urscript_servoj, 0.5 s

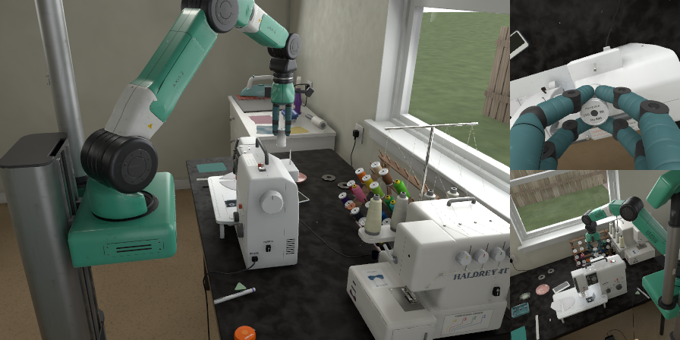R joints -39 39 79 0 62 144, 491 353 389, 0 0 -100, -26 -97 0, 0, tips 19 -8 145, 18 8 145, -18 8 145, -18 -9 145. Torso joints 928. Camera 179 -853 795, 17 90 -40, 98 -19 0
servoj([-0.6856, 0.6781, 1.3720, 0.0020, 1.0905, 2.5198])
rq_move(255)
set_thumb([0.019, -0.008, 0.145])
set_index([0.018, 0.008, 0.145])
set_middle([-0.018, 0.008, 0.145])
set_ring([-0.018, -0.009, 0.145])
set_torso([0.928])

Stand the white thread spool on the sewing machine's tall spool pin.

servoj([-0.6494, 0.7225, 1.2964, 0.0022, 1.1215, 2.4837])
set_thumb([0.019, -0.002, 0.142])
set_index([0.018, -0.004, 0.140])
set_middle([-0.018, -0.003, 0.140])
set_ring([-0.018, 0.004, 0.139])
